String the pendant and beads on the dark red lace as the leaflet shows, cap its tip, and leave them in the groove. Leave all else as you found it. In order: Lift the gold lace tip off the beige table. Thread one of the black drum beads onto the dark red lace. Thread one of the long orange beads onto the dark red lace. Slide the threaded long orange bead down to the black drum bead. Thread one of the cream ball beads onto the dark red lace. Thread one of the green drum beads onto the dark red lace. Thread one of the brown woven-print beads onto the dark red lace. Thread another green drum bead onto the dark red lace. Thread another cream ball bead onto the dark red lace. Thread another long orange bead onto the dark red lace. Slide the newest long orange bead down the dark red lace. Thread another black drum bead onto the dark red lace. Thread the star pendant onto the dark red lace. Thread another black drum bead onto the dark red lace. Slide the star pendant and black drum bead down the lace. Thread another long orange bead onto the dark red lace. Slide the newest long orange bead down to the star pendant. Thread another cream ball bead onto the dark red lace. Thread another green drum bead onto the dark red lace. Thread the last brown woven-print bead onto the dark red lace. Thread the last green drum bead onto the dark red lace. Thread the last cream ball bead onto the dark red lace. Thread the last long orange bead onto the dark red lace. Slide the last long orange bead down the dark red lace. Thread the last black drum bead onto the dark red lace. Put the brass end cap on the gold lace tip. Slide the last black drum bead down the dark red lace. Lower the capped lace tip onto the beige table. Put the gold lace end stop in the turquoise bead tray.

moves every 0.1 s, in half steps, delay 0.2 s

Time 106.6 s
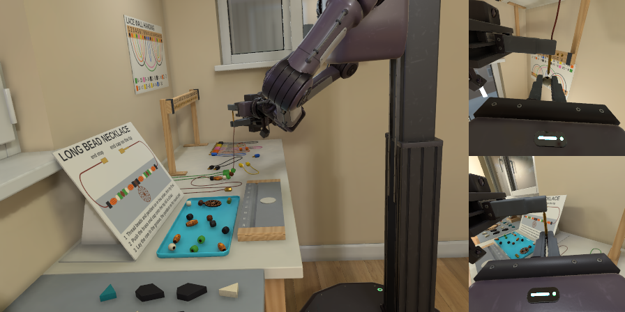C514 R495553581423500437437501577004e614510638 L495537584437500577423500437016e529514459

hold
hold
hold
L500504498
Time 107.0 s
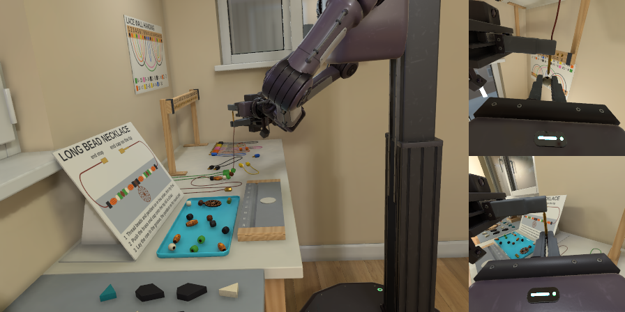C514 R495553581423500437437501577004e614510638 L495537584437500577423500437016e529514459

L498508500
L498512500
L502514498
L502514498
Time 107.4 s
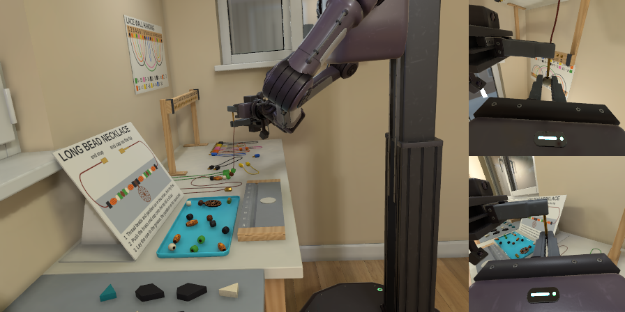C514 R495553581423500437437501577004e614510638 L495539584437500577423500437016e530515460

L502512498
hold
hold
hold
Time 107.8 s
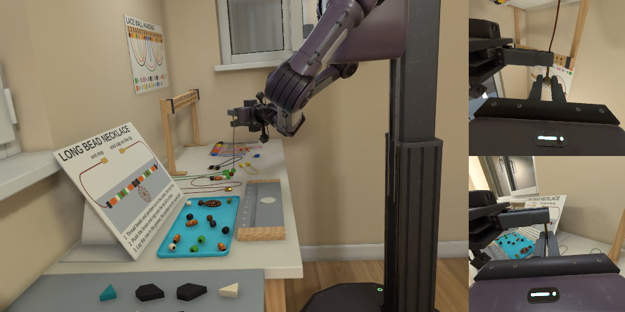C514 R495552581423500437437501577004e614510638 L495542584436500577423500437016e531516460

hold
L502500498500500500510
L502500498500500500506
hold
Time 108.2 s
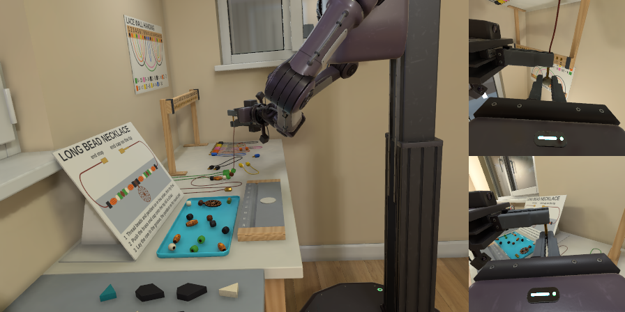C514 R495553581423500437437501577004e614510638 L495542584437500577423500437016e531516460

hold
hold
hold
L502498498500500500478
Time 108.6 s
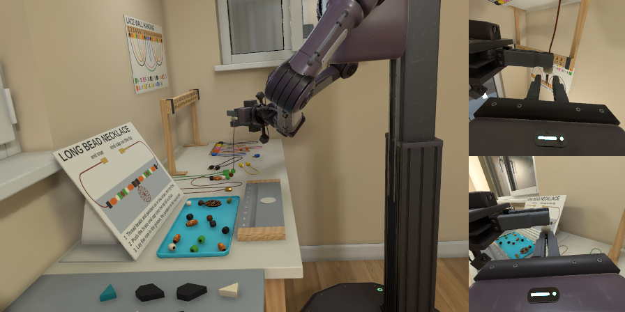C514 R495553581423500437437501577004e614510638 L495542584437500577423500437022e531516460

hold
hold
hold
hold
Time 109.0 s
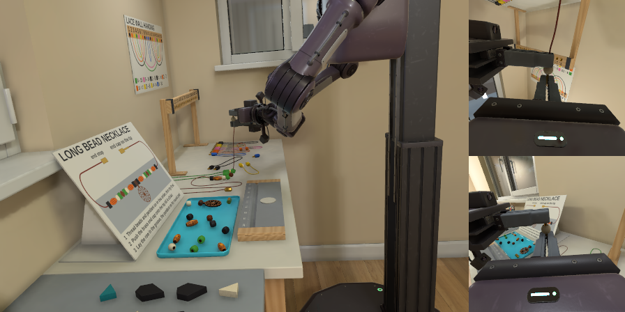C514 R495553581423500437437501577004e614510638 L495542584437500577423500437003e531516460

hold
hold
R502498498500500502510
R502498498500500502509
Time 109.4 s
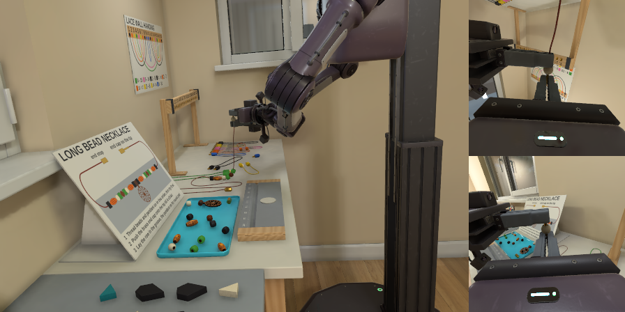C514 R495553581423500437437501577004e614510638 L495542584437500577423500437003e531516460

R502498498500500500500
hold
R502504498500500500497
R502514498502500498500
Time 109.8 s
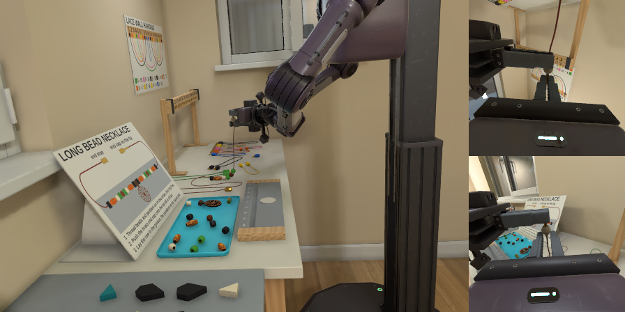C514 R495552581423499437437501577014e614510638 L495542584437500577423500437003e531516460

R500530500505500493500
R498548500509500491500
R494570501511500487500
R490592499514500483500
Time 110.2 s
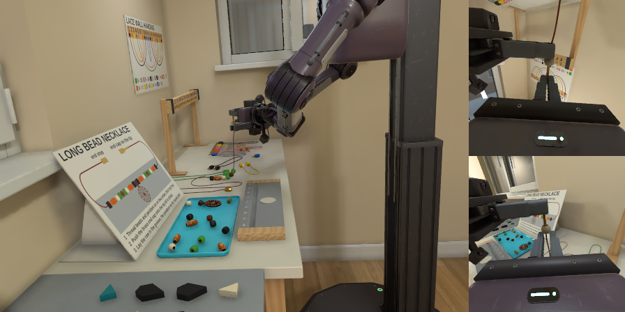C514 R494558581423504437437501577011e613511638 L495542584437500577423500437003e531516460

R486598501516500482500
R486592505514500483500
R503568512511500487514
R533532525507500491500
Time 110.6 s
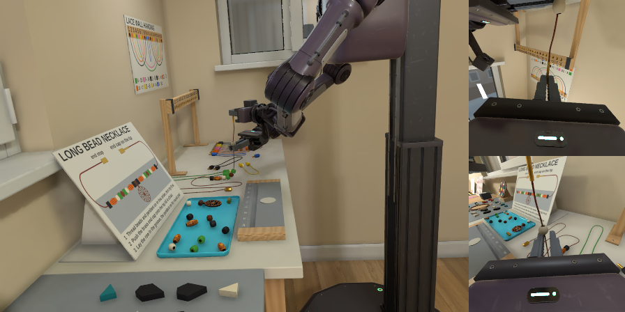C514 R491578582424519438437500577011e606515636 L495542584437501577423500437003e531516460

R551510531e531480513 L504496498
R553500531
R545498526 L502496498
R528498517
